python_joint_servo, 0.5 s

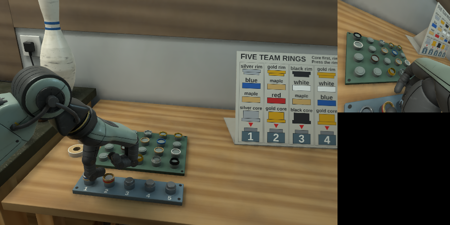R joints 52 -8 132 1 -86 -1, 353 -305 44, 1 0 -100, 64 -77 0, 19, tips 22 29 129, 23 83 131, 8 52 89, -13 48 79. Torso joints 661. Camera -110 -392 414, 90 -7 -42, -6 -100 4
arm.servo_j([0.900, -0.142, 2.296, 0.022, -1.508, -0.017])
arm.gripper.move(0.019)
arm.move_thumb(0.022, 0.029, 0.129)
arm.move_index(0.023, 0.083, 0.131)
arm.move_middle(0.008, 0.052, 0.089)
arm.move_ring(-0.013, 0.048, 0.079)
torso.move(0.661)

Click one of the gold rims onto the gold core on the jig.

arm.servo_j([0.829, 0.033, 2.132, -0.021, -1.519, 0.043])
arm.gripper.move(0.020)
